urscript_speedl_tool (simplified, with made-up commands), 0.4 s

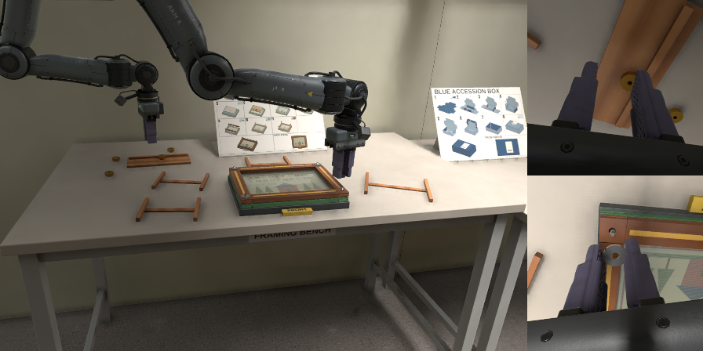R 219 387 1015, 0 100 0, -89 0 -46, 21. L -361 388 1291, 0 100 0, -45 0 89, 34. Base. Camera 485, 1 37 93, 100 -3 0

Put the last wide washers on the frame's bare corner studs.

right: speedl(in_tool([0.014, -0.002, 0.046, 0.00, 0.00, 0.00]), a=5)
right: rq_move(224)
left: speedl(in_tool([0.000, 0.000, 0.000, 0.00, 0.00, 0.00]), a=5)
left: rq_move(164)
set_base([0.000, 0.000, 0.000])
